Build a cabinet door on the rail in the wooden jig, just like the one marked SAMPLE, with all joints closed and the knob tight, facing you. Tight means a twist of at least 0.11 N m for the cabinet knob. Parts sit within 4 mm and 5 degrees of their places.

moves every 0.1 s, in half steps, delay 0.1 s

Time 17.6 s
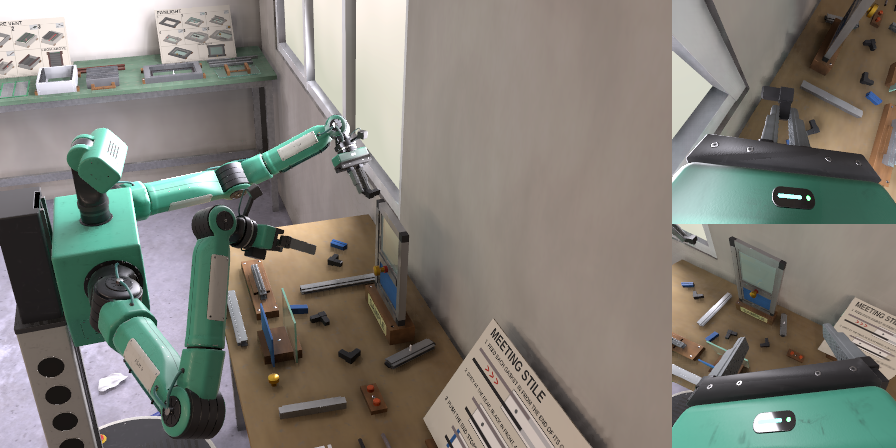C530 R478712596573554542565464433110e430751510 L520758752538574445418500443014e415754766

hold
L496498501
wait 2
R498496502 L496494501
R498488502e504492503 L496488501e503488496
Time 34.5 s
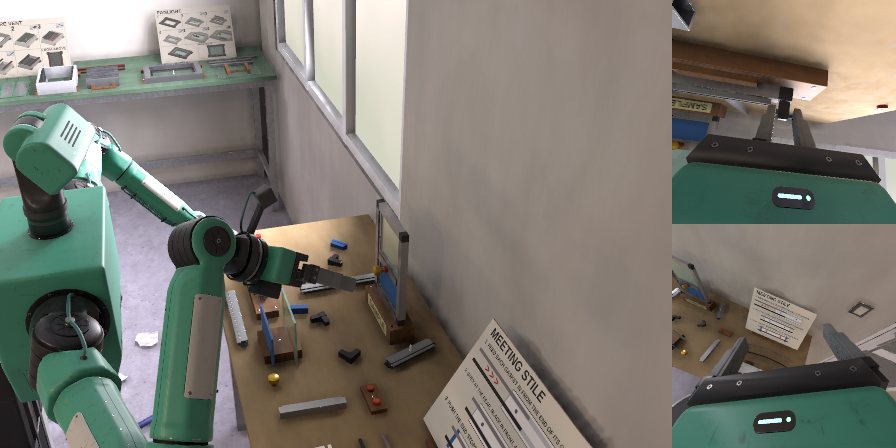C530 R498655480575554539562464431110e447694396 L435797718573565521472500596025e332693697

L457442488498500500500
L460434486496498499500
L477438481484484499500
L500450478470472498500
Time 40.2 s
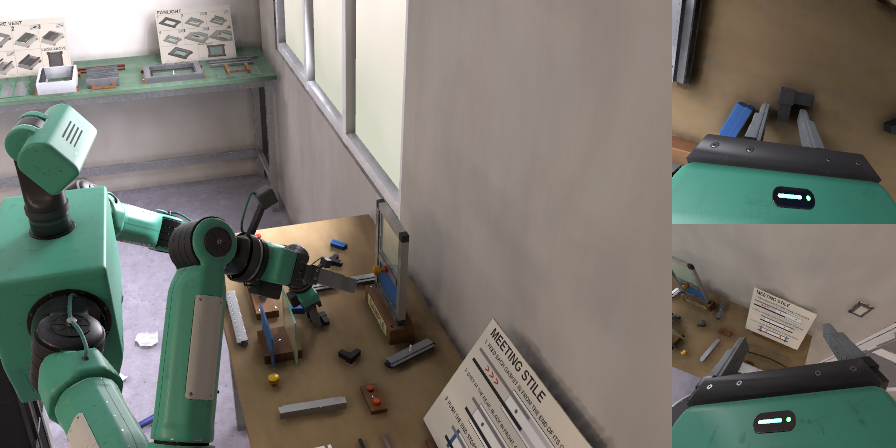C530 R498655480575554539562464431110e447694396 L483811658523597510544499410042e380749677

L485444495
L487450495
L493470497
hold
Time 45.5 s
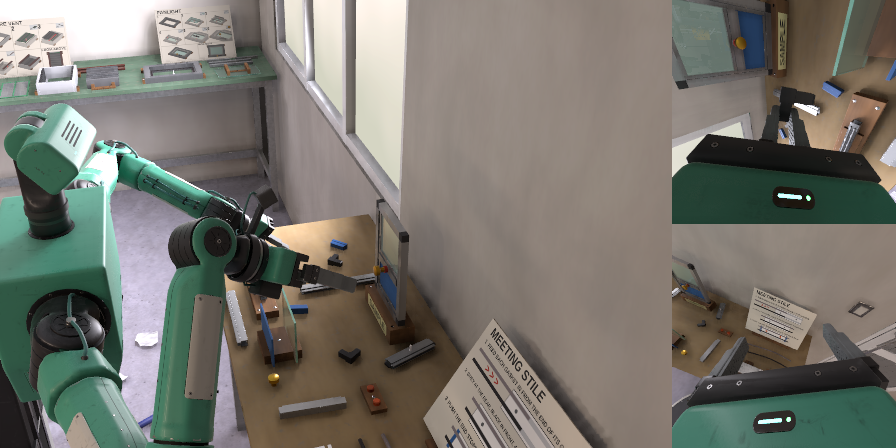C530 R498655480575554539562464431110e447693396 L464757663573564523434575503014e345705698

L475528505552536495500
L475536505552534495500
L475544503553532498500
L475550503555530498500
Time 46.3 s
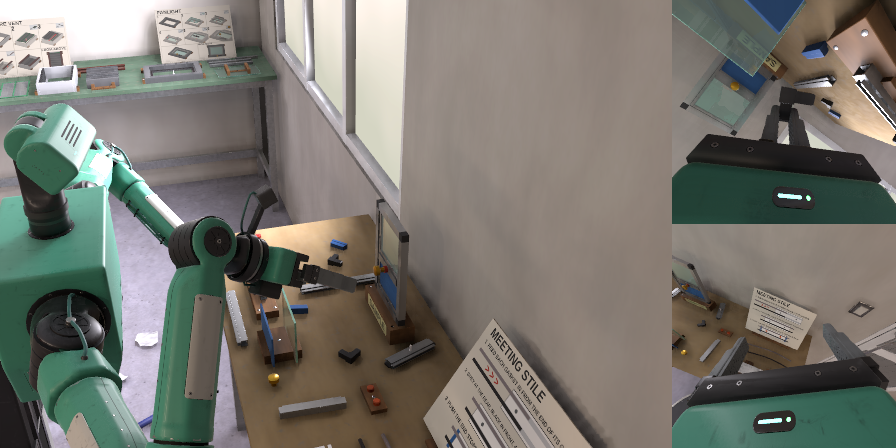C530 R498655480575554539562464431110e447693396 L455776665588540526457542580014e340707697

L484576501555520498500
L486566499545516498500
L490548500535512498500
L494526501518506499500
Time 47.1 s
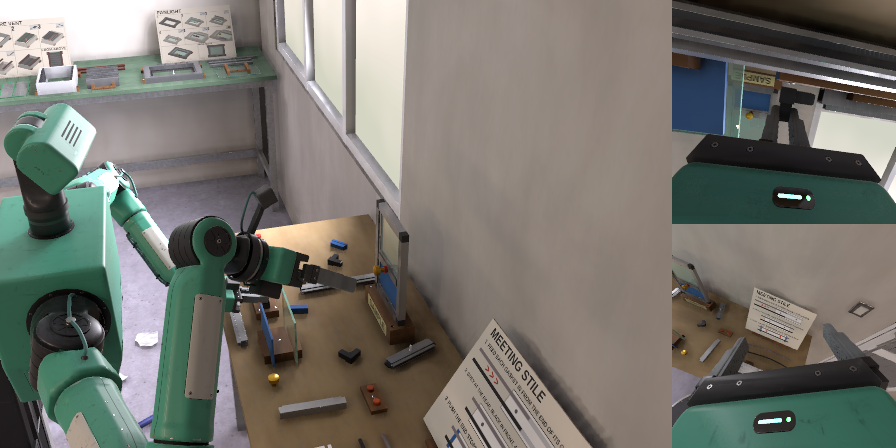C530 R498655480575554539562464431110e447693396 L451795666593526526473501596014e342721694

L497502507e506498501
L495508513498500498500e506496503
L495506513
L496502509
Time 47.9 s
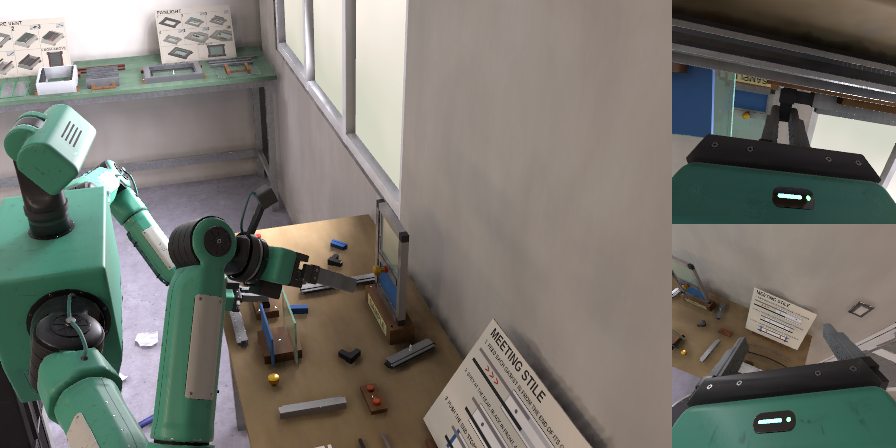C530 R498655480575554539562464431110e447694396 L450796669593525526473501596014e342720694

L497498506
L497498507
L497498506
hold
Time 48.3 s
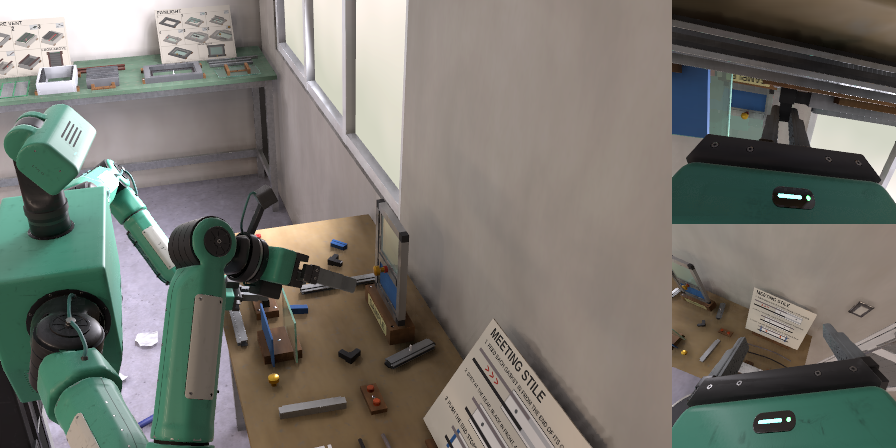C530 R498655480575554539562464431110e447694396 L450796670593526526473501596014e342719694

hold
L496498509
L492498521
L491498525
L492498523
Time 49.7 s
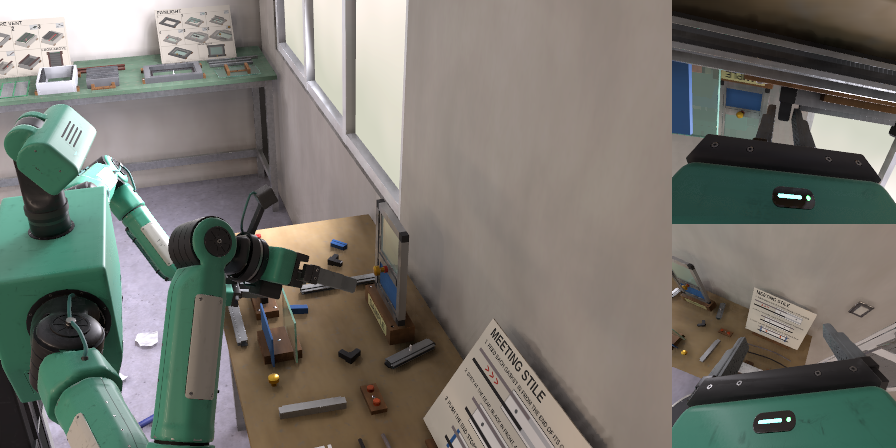C530 R498655480575554539562464431110e447694396 L449796675593526526473502596026e341716695

L494496497
L477488492
L459476488
L450460487
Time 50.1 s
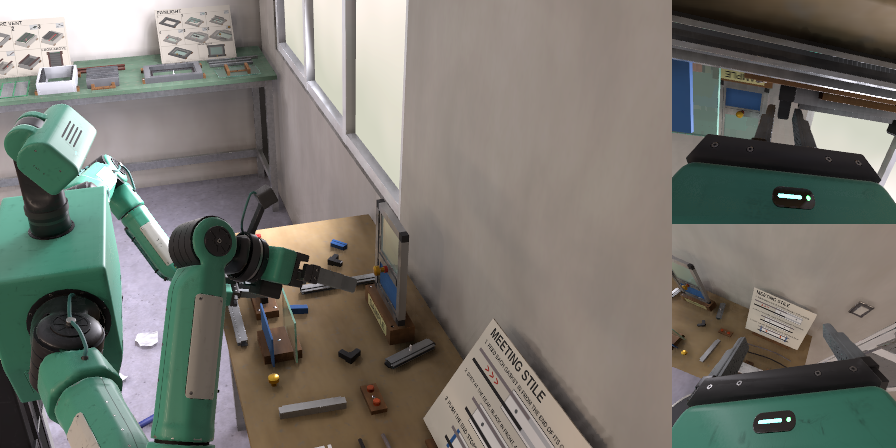C530 R498655480575554539562464431110e447694396 L447795674593526526473501596026e340715695

L459446488500500502500
L502446502499502506500
L551450520498500512500
L582456531495500515500
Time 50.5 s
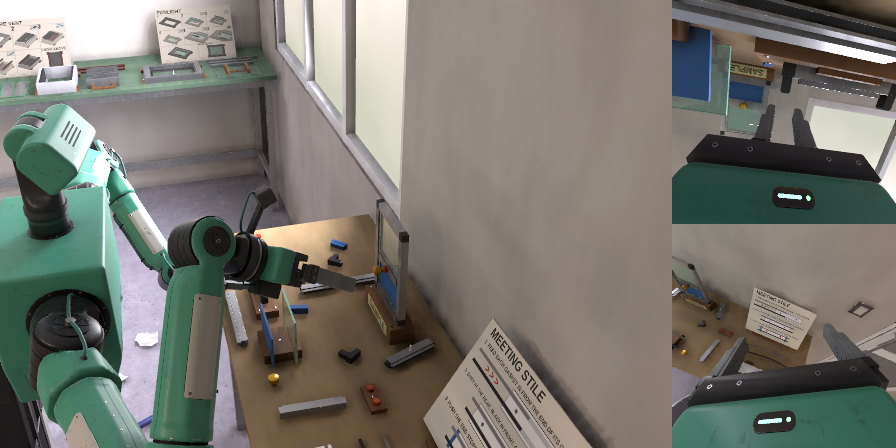C530 R497655480575554539562464431110e447694396 L441786673593528526473501596026e336705697

L591460535495500515500
L591464535495500515500
L593464536495498517503
L593470538495498517500
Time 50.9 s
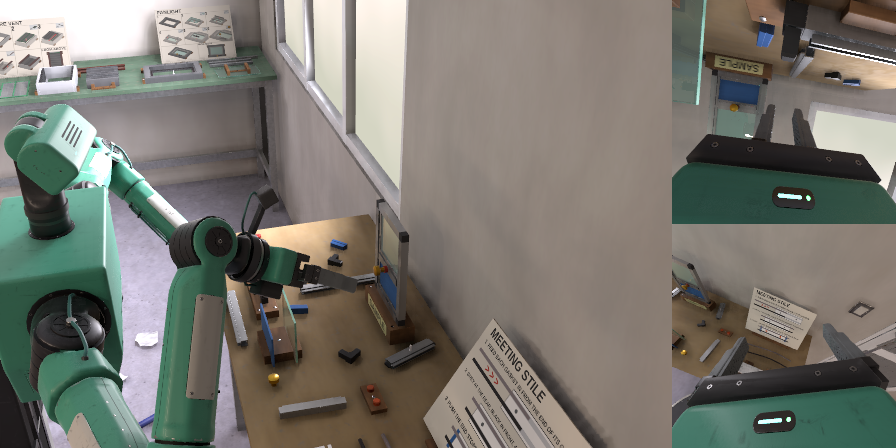C530 R498655480575554539562464431110e447694396 L459778680589539525473501596026e339705697

L592476540494500519523
L594484542494500521500
L594490542494500521500e583516501
L594500542494500523500e594510499
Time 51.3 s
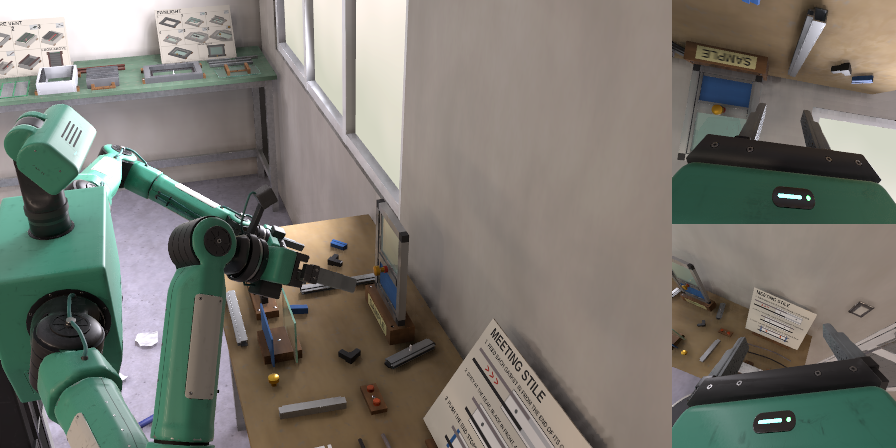C530 R498655480575554539562464431110e447694396 L479773688582552523472501596052e350710698

L588510543493498527500
L579532543490498531500
L564552540489500535500
L533576531489500535500
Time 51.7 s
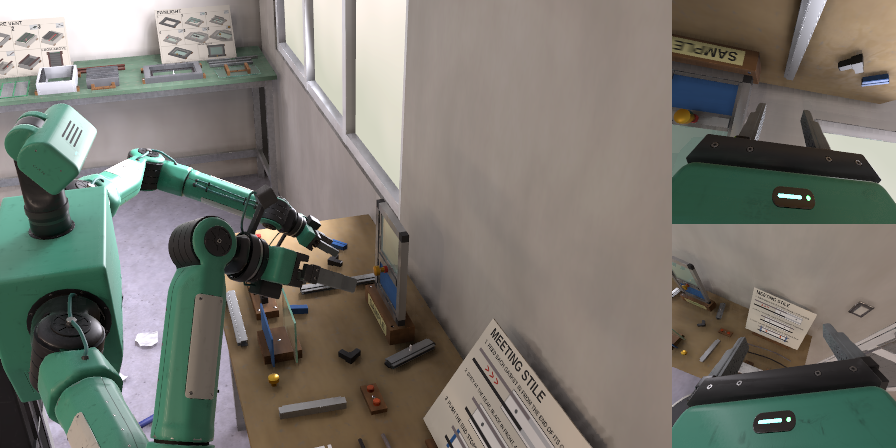C530 R498655480575554539562464431110e447693396 L499776697571567520472501596052e371712697

L503588517492500533500
L480582507493498525500
L475560502497498518500
L480532500498500510500
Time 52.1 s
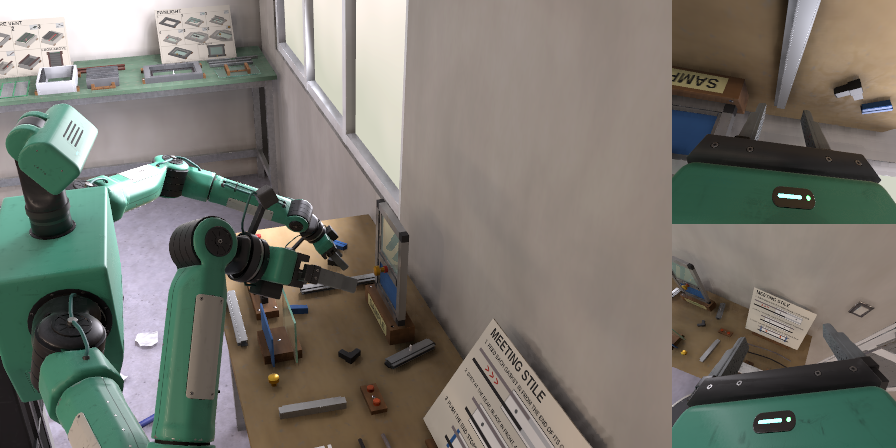C530 R498655480575554539562464431110e447693396 L503793702554582515472501596052e384715693

hold
hold
hold
hold
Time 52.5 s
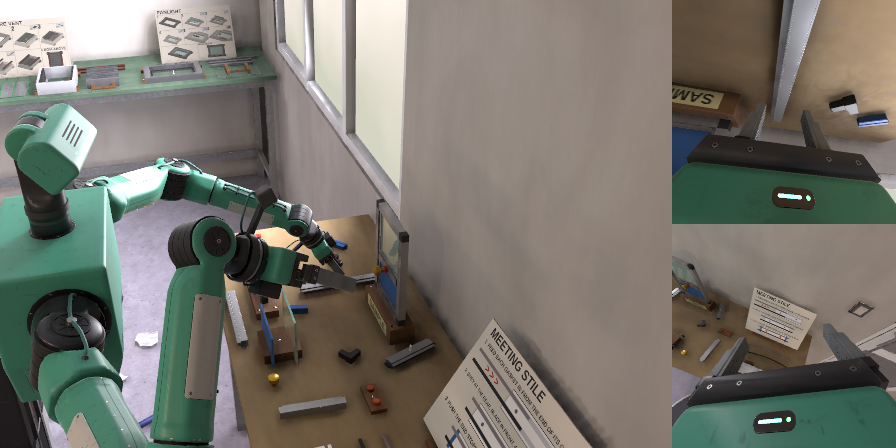C530 R498655480575554539562464431110e447693396 L501797702551585515472500596052e385716692

L511512498
L523528498
L527536499
L524534502500500498500
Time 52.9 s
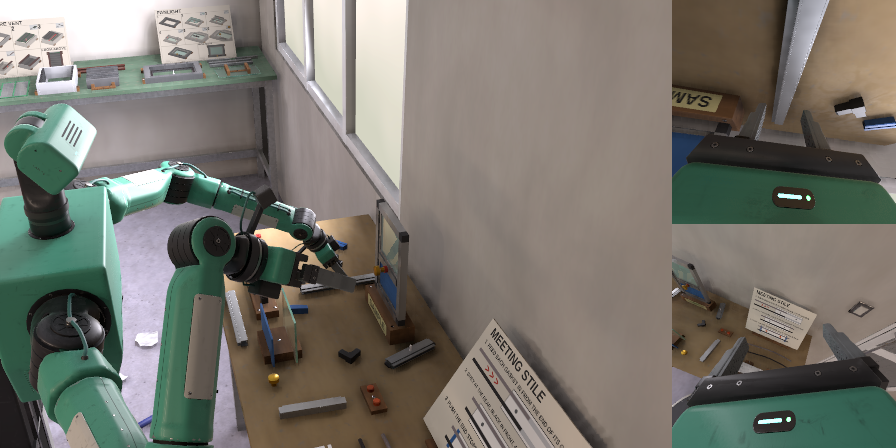C530 R498655480575554539562464431110e447693396 L504801702551585514472501596052e388718691

L520530504
L515526505
L514520503
L510516502
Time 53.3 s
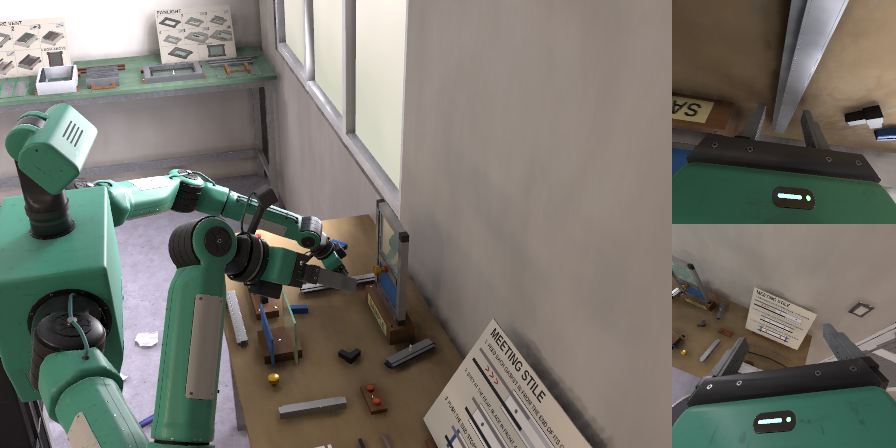C530 R498655480575554539562464431110e447693396 L508807703551585514472501596052e394723687

L504508501
hold
hold
hold
L498498500500500500460
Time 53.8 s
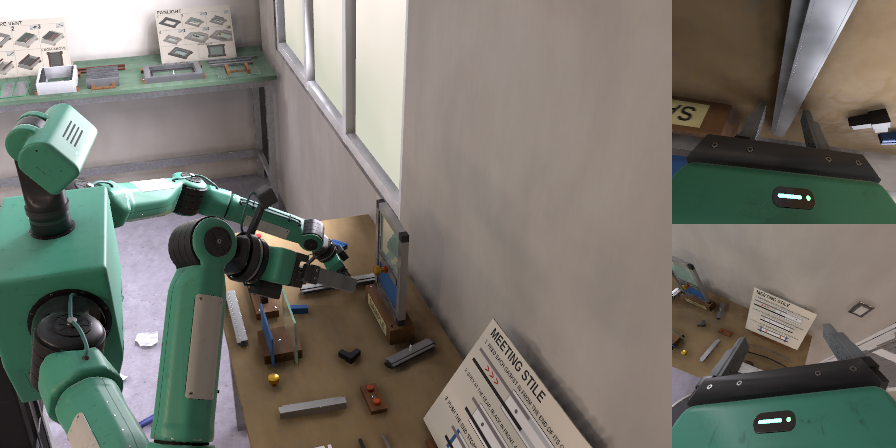C530 R498655480575554539562464431110e447693396 L510809703552584515472501596052e396724686

L498500500500500500460
L498498498500500500460
L498498498500500500473
hold
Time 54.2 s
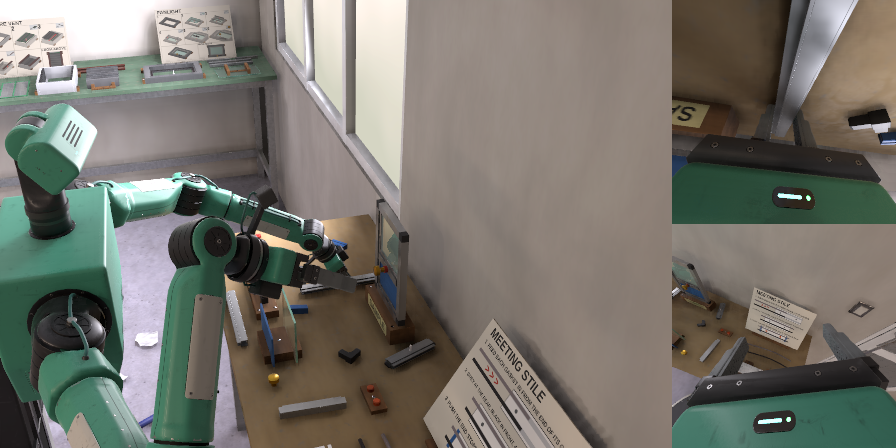C530 R498655480575554539562464431110e447693396 L510809703551585515472501596027e396724686

hold
L498486500
L498464500
L498446500
L498442500
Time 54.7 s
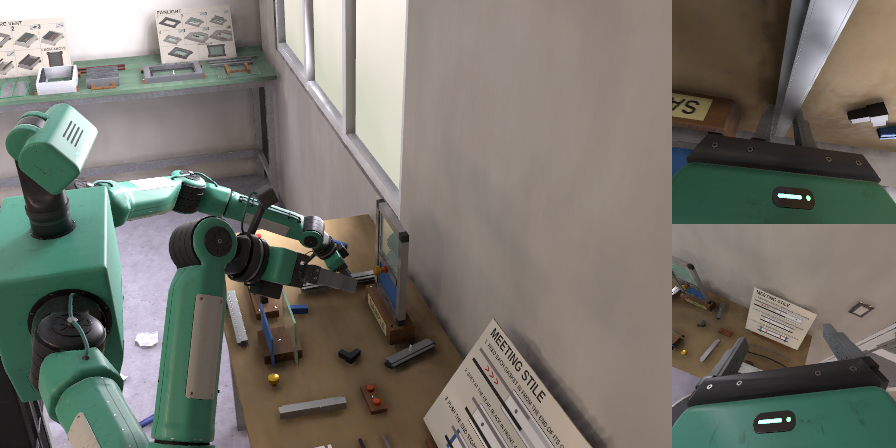C530 R498655480575554539562464431110e447693396 L510805703551585515472501596027e395723686

L498456500
hold
L498494500
hold
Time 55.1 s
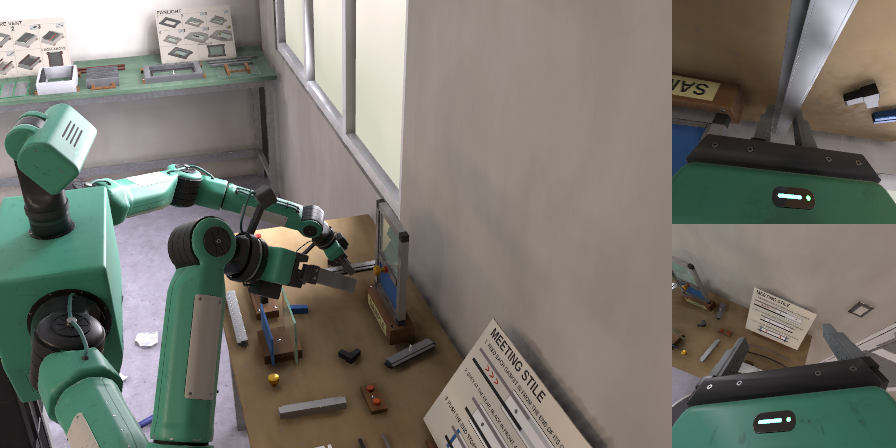C530 R498655480575554539562464431110e447693396 L510798703551585515472501596027e393719689

hold
L489480496491484494500e488486508
L477462492482468488500e470482517
L462448487472456485500
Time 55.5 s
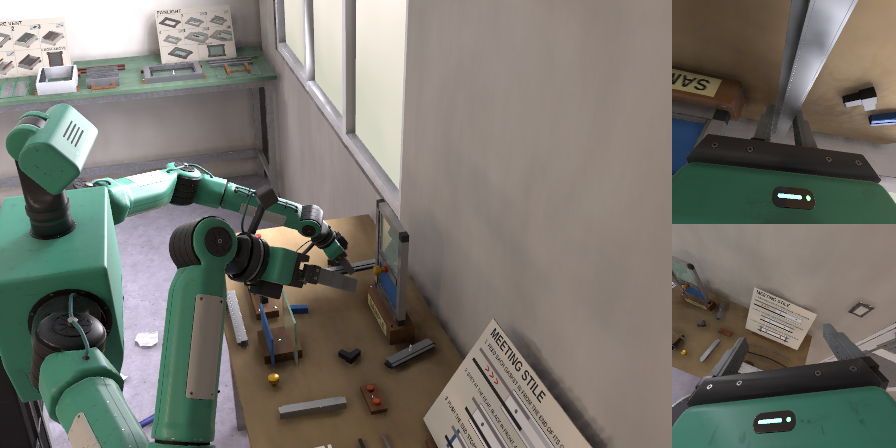C530 R498655480575554539562464431110e447693396 L509796703553584515465505593027e392718689

L452444483467448482500
L446444482463444479500
L443448479461444479500
L439454476461444481500
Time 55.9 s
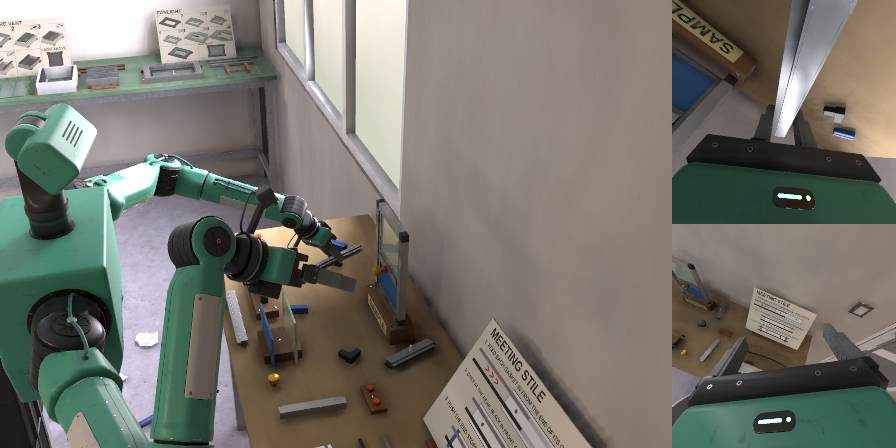C530 R498655480575554539562464431110e447693396 L499785699558580516436532570027e379714695

L435458476459444480500
L433462475459444478500
L429466475459446478500
L427468474457446478500
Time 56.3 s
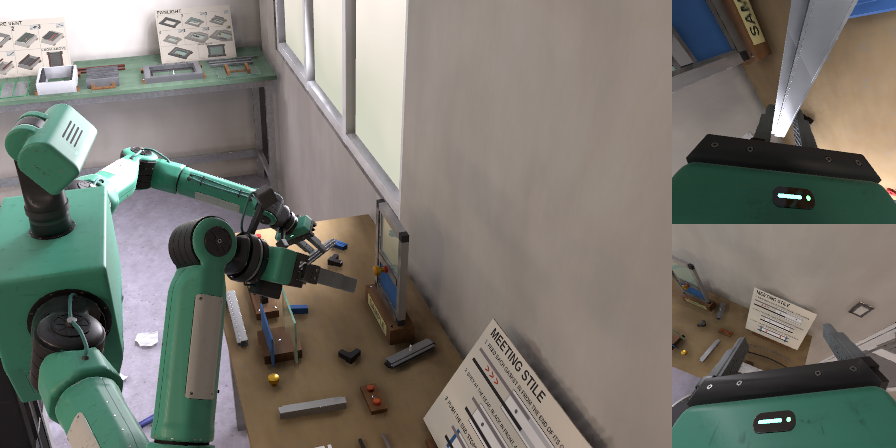C530 R498655480575554539562464431110e447694396 L485777695563576518423557527027e363711698

L427472474456448475500
L426478472456448475500
L424482472453448477500
L426484472451450477500
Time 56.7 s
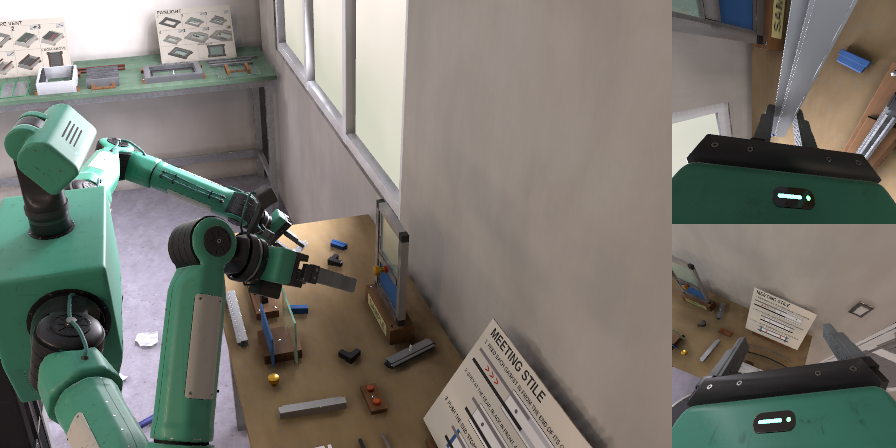C530 R498655480575554539562464431110e447694396 L470772689568571519433571478027e348704698

L427486474451452477500
L427490474451452477500
L427492474450452474500
L429496475450452474500
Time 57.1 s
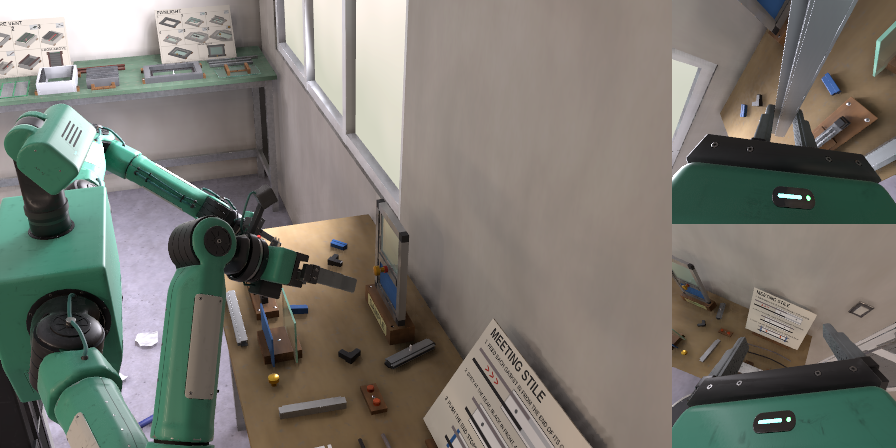C530 R498655480575554539562464431110e447694396 L455769684572566520460564435027e336694697

L433498475450454474500
L437498476448456474500
L441500479446456476500
L444502482446458476500
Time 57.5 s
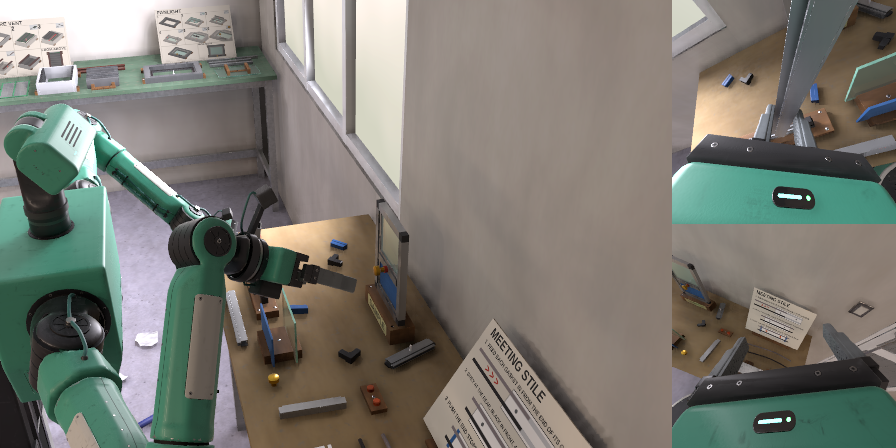C530 R498655480575554539562464431110e447694396 L441769679577560521495539408027e328684695

L452502483449460476500
L462502487459468480500
L474502489468476484500
L487500495483488491500
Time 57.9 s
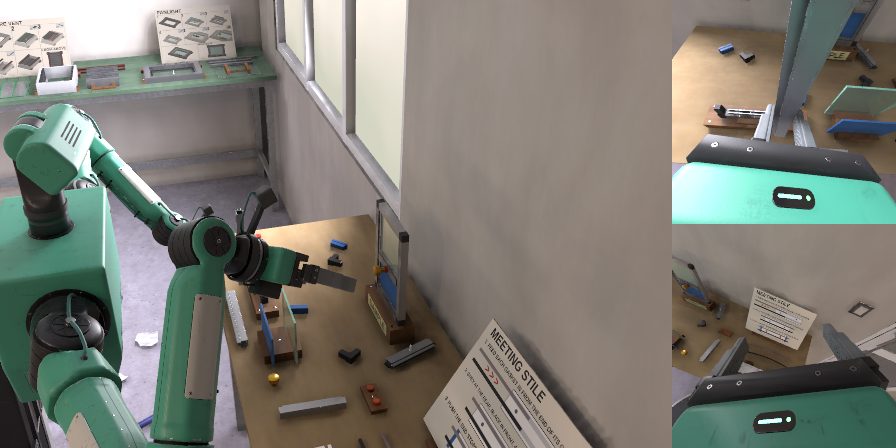C530 R498655480575554539562464431110e447694396 L432770676580556523524505403027e324679693

hold
hold
L518500499
L539500497498500500500
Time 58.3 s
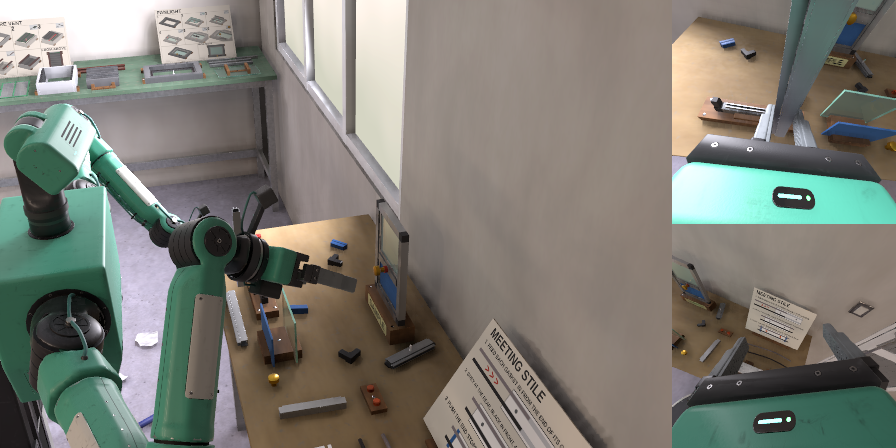C530 R498655480575554539562464431110e447694396 L432770676581555523527500404027e323679693

L553500498
L553500498
L547502497
L539504497
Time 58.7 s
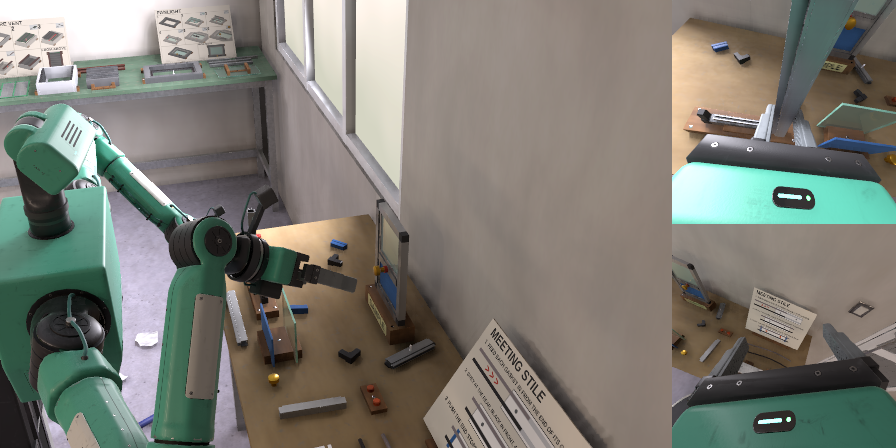C530 R498655480575554539562464431110e447694396 L443770675581555522527499404027e328686696

L521508498
L506512499
L498514500
L498512500
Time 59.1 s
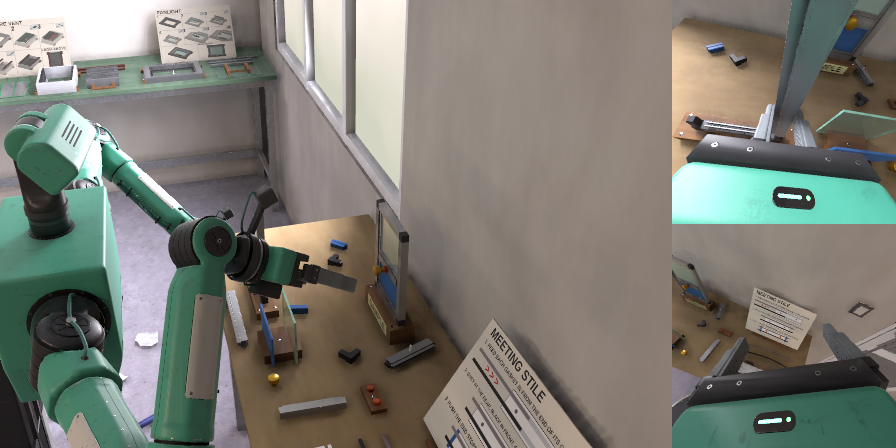C530 R498655480575554539562464431110e447694396 L447773675581555522527499404027e332691697

L496508499
hold
hold
hold
L498508500
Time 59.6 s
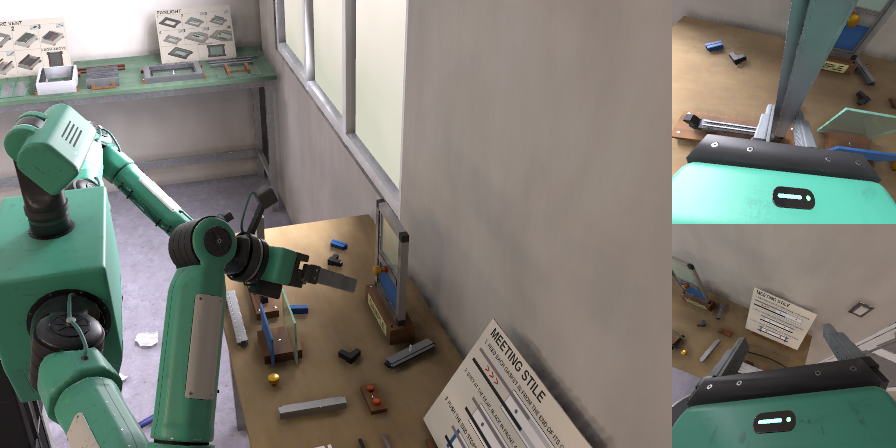C530 R498655480575554539562464431110e447694396 L447775675581555522527499404027e333692697

L498520500
L498526500
L496522497
L496512499
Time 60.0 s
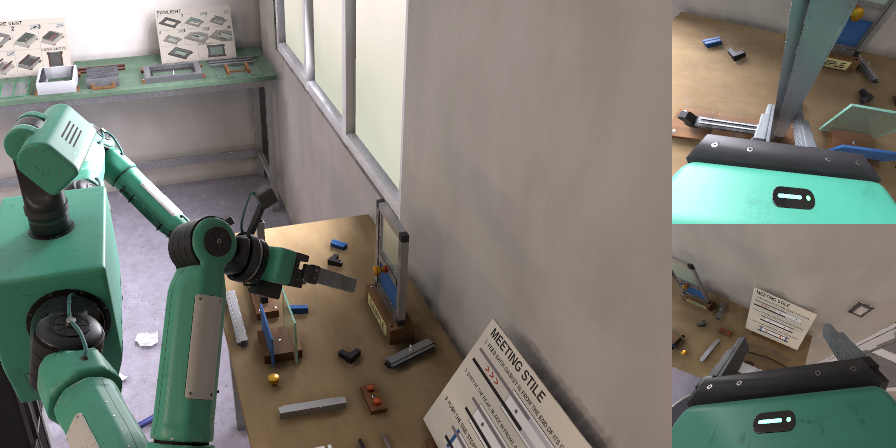C530 R498655480575554539562464431110e447694396 L447779675581555522527499404027e335694697

L496506499
hold
hold
L498502500
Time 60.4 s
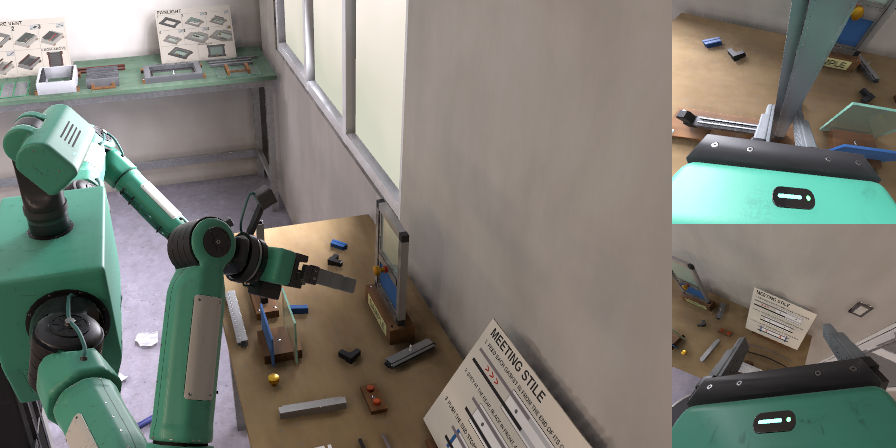C530 R498655480575554539562464431110e447694396 L447779675581554522527499404027e335695697

L498500500498500502517
hold
hold
hold
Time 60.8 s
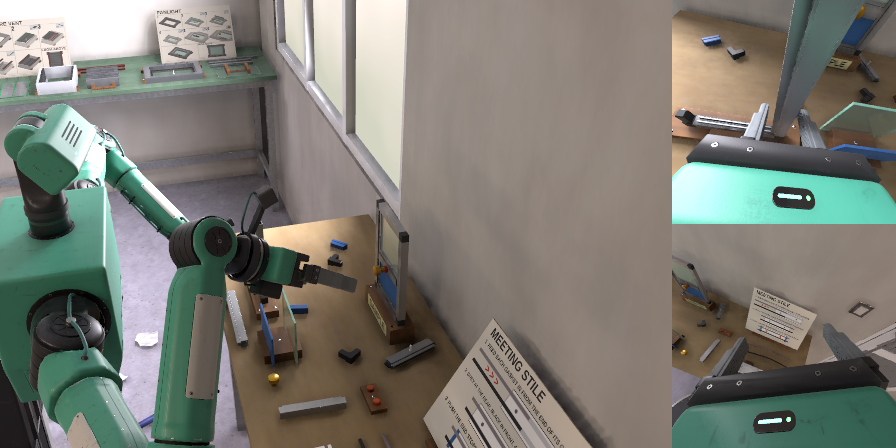C530 R498655480575554539562464431110e447694396 L447779675581554522527499404044e335695697

L492494499
L475484493
L457472488502500502500
L448468484507502507500
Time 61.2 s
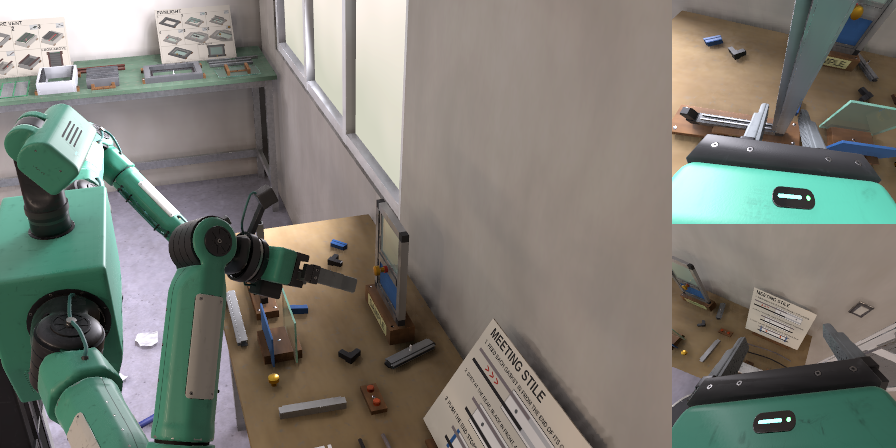C530 R498655480575554539562464431110e447694396 L444777674581555522527499404044e334693697

L450474485514506513500
L466492488524512523500
L483510493534516535500
L493522493537520540500
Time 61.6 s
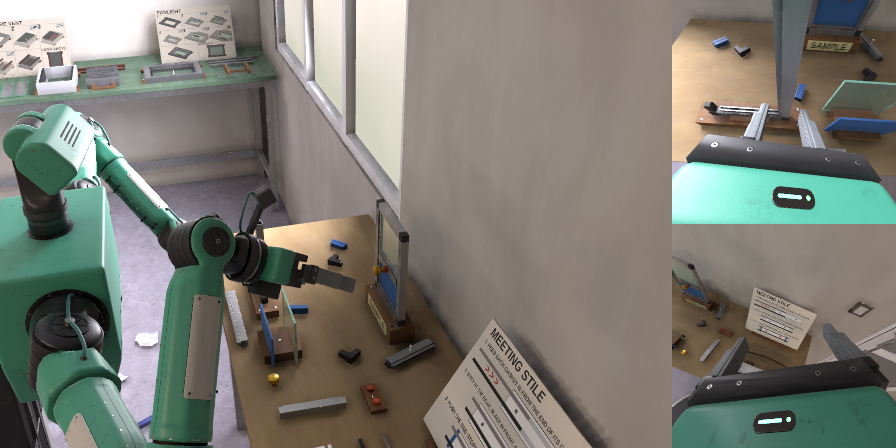C530 R497655480575554539562464431110e447694396 L436774672575561525520515403044e329686696

L494524491535522541508
L490524490533524543500
L490524490532526545500
L490526490530526544500
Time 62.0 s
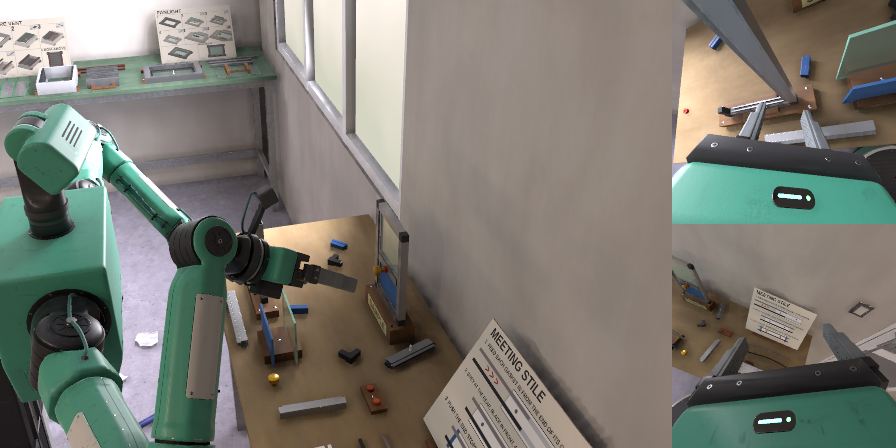C530 R498655480575554539562464431110e447694396 L434779670559575531496541409052e333691697

L490526490528526544500
L490528488524528545500e546542504
L490526488522530547500
L490524488520532546500
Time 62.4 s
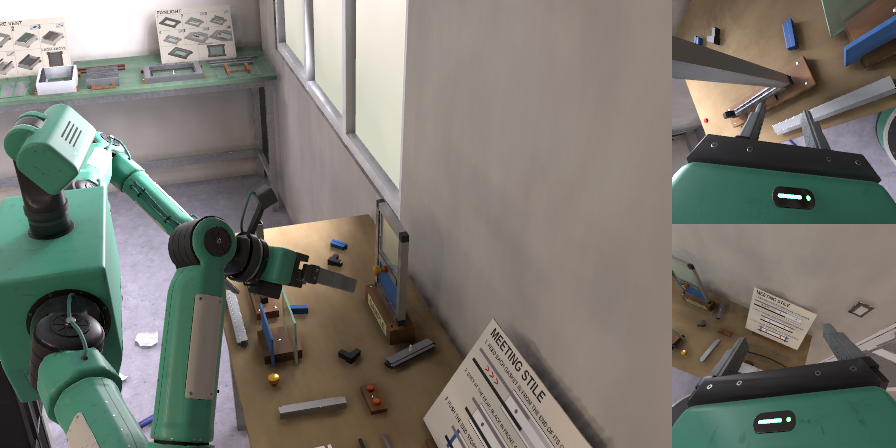C530 R498655480575554539562464431110e447694396 L433785668540584536463551422052e340700698

L488526488518532546500
L488524488514532547500
L490522490512532547500
L490522490510532547500
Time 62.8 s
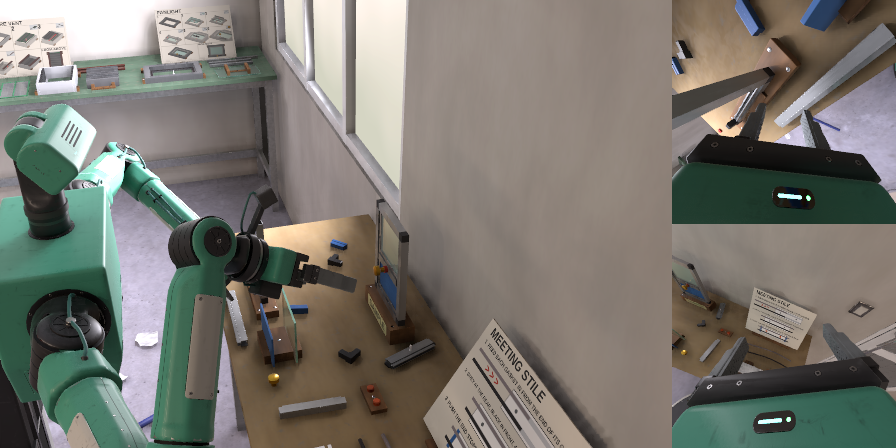C530 R498655480575554539562464431110e447694396 L431790666520590540431541441052e350708698

L490520490507532548500
L490518490503532547500
L490514490502532545500
L491510494499526536500
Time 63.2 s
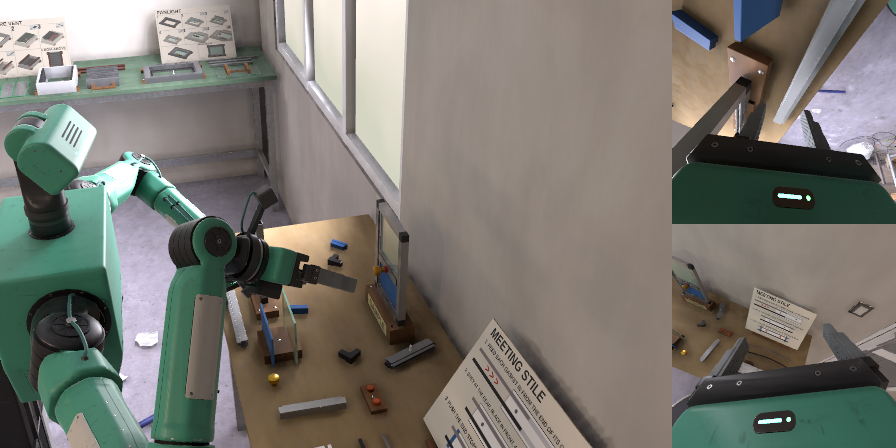C530 R498655480575554539562464431110e447694396 L429795664498591541409516461052e360715697

L493506495499518528500
L494504497499510514500
L496500499
L496498499500500500500
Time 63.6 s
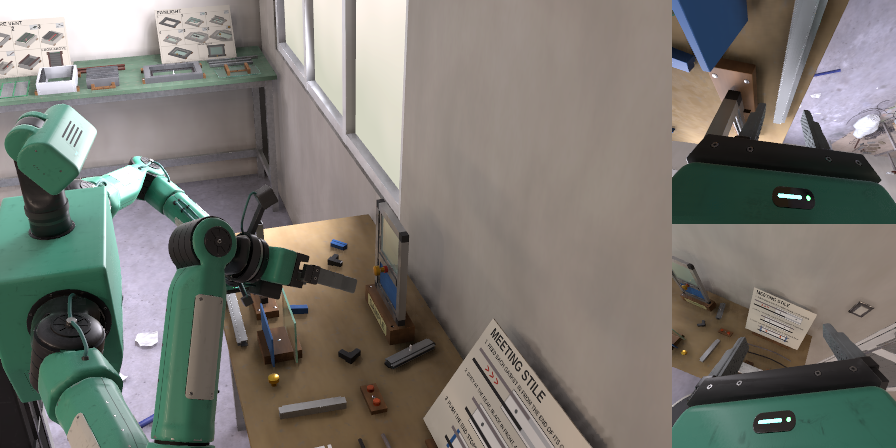C530 R498655480575554539562464431110e447694396 L428796663488590542404500473052e366717696

L498498500
L500502502
L497516506500500500500
L492532511
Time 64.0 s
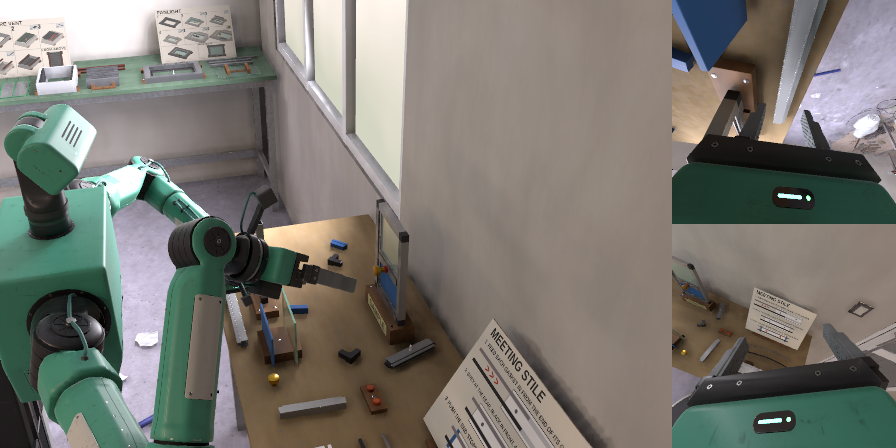C530 R498655480575554539562464431110e447694396 L428797663488590542404500473052e366717696

L491540515500500502500
L493540517
L494534513
L494528513
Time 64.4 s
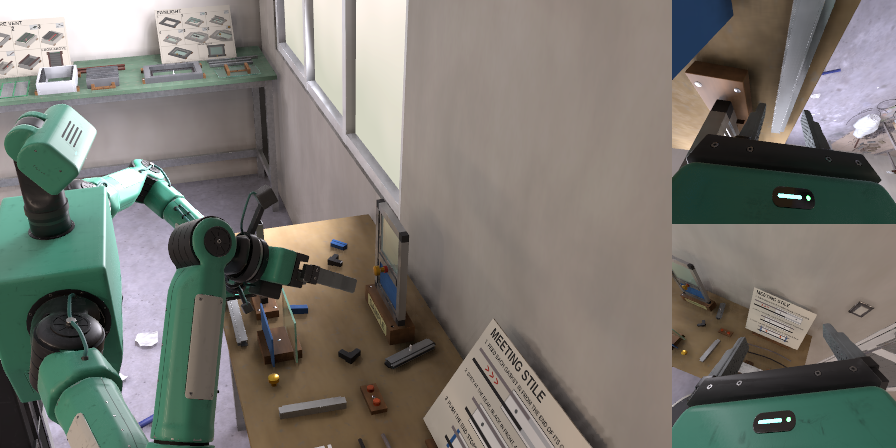C530 R498655480575554539562464431110e447694396 L427805666487590542404499472052e365719695

L494524511
L494518509
L497510504
L498502502
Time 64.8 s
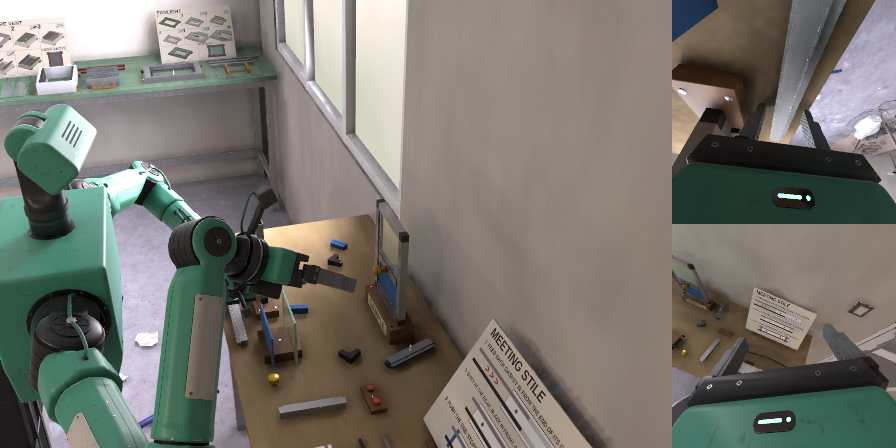C530 R498655480575554539562464431110e447694396 L426810668487590542404499473052e365721695

hold
hold
L498498500500500500460
L498498500500500500460
L498498500500500500460
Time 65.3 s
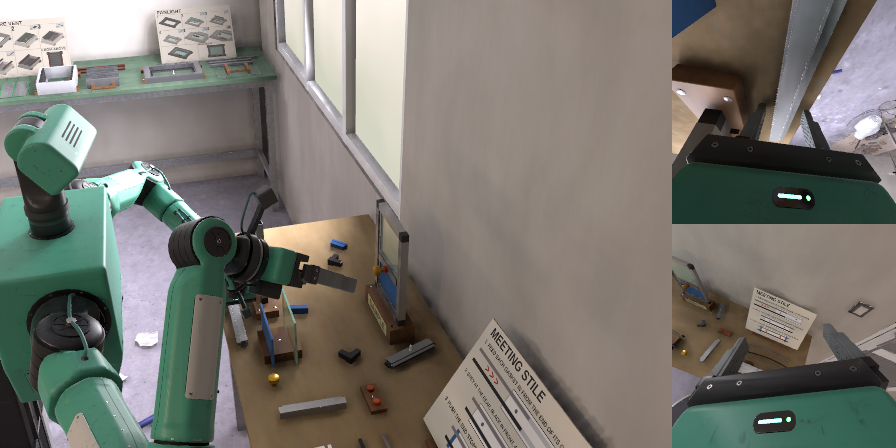C530 R498655480575554539562464431110e447694396 L426810668487590542404499473042e365721695

L498498500500500500490
L498486500500500500490
L500464500500500500490
L500448500
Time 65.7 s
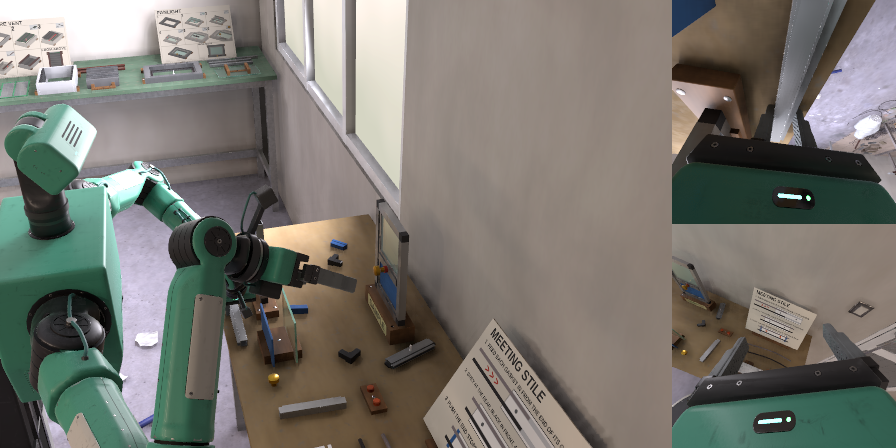C530 R498655480575554539562464431110e447694396 L426809668487590542404499473027e364720695

L498444500
L496458499
L498478500
hold
